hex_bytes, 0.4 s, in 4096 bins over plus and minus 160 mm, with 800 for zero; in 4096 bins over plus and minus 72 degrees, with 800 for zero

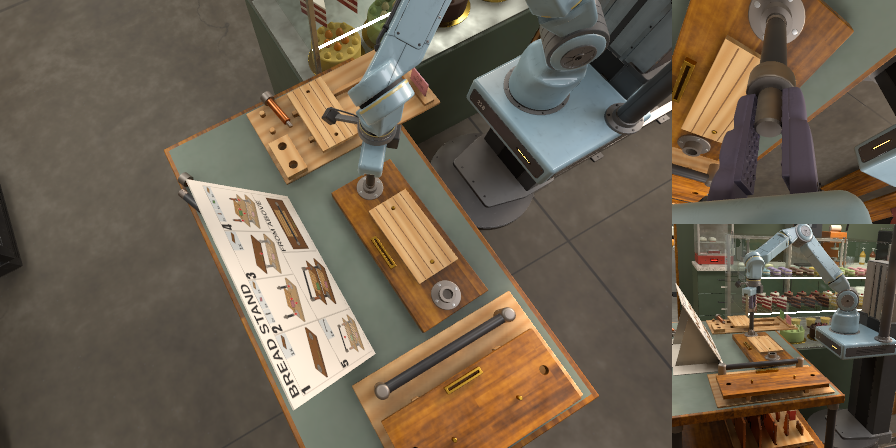R 43 678 374, -1 100 0, 18 0 98, 15. Base. Camera 853, -5 95 32, 100 5 0

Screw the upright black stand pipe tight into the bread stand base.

7F37F98017FE80093CFF0800800800
